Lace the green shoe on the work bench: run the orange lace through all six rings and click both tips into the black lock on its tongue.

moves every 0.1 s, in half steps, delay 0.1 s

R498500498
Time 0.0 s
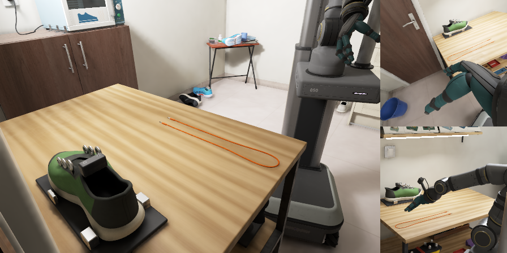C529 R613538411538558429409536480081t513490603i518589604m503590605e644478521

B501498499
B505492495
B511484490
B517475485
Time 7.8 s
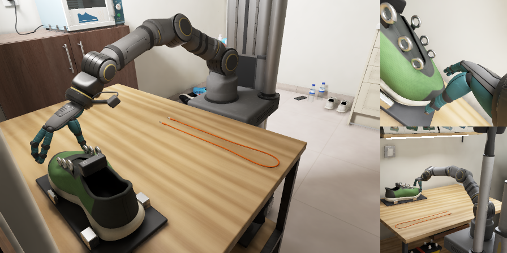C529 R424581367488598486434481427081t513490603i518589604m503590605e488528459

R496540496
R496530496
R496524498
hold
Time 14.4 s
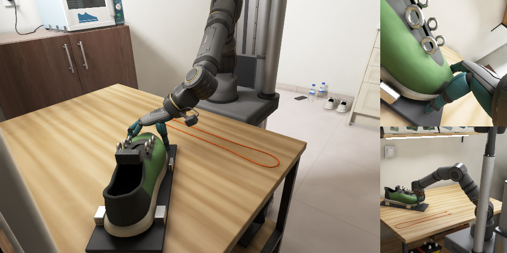C529 R470589386480598500402480503081t513489603i518591603m503590605e528512454

R516466496502498498500
R514446499502502500500
R514430503i501485503
R517424504i501489502
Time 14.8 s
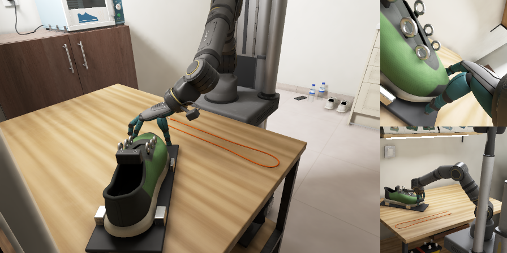C529 R471584386481598501402481504081t513489603i519581607m503590605e528510456

R515432507i500496501
R509450507i499512498
R505470506500500500500i498516496
Ri498515496
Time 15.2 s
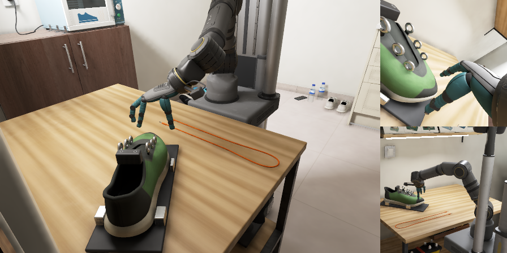C529 R474572387481598501402481504080t513490603i520574608m503590605e529507460

hold
R498500500
hold
hold
hold
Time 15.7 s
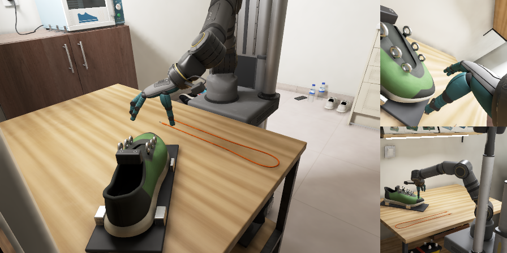C529 R474570387481598501402480504081t513490603i518589604m503590605e529506461

Rm500499500
Ri498500500m500485499
Ri497500500m500460487
Ri496500500m501454471
Ri497500500m502465461
Rm502484470
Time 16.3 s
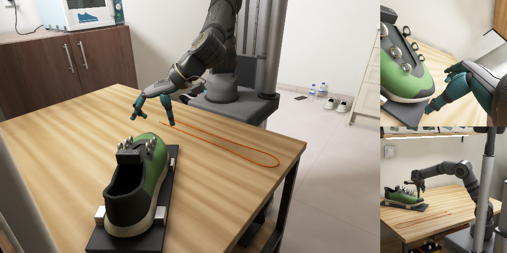C529 R474570387481598501402480504069t513489603i515589604m503552593e529506461

hold
hold
Rm500500498
R498500502500496500500t500505501i499495501
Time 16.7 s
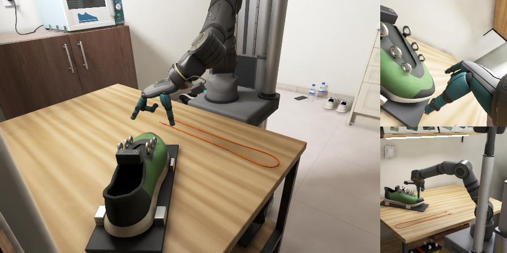C529 R474570387481598501402480504061t513489603i513589604m505537563e529506461

R498502504502488498500t500509500i499490499
R499504510504476498500t500512495i500488494
R500508516508462495500t500513488i500487487
R500508522508450495500t500511487i500489488
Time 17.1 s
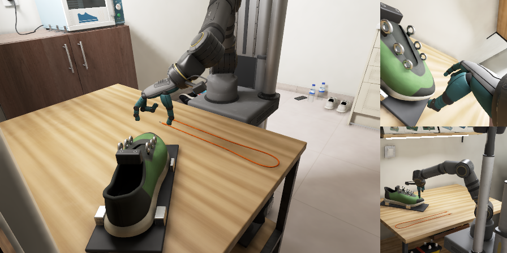C529 R474571388481598501402481495043t513501602i513576601m505537562e529505463

R498510524508442495500t501511491i501490493
R498510524506438497500t501511496i501490498
R498512524506438497500t501510499i502489500
R500510524506438497500t501511499i501488500
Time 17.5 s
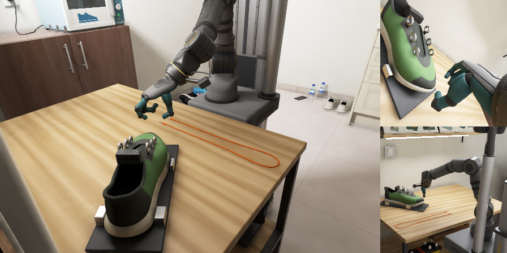C529 R475573392483599499410484460022t514515591i514562592m505537562e528500473

R501512526506438495500i501495500
R501512526504438498500i500495500
R500512524502440498500t500504500
R500510522502446500500t499496500i500497499
